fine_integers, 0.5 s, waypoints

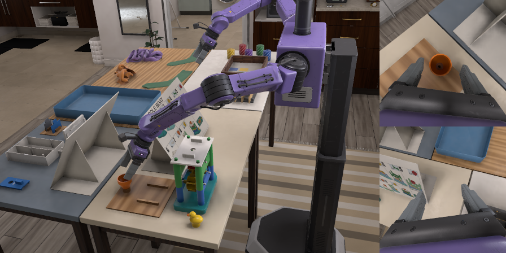R 549 -195 324, 52 25 -82, 44 -90 0, 80. L 655 472 102, 47 34 -81, 58 -81 0, 80. Base. Camera -4 1512 963, 30 -81 -50, -95 -30 -7
54939,-19523,32359,-28012,-6425,-8848,7979,65489,47209,10173,-26867,-8628,-8647,8036,0,0,0

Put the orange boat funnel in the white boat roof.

54924,-19531,32358,-28008,-6425,-8846,7979,65928,47934,8345,-26863,-8615,-8686,7736,-12,-2,1
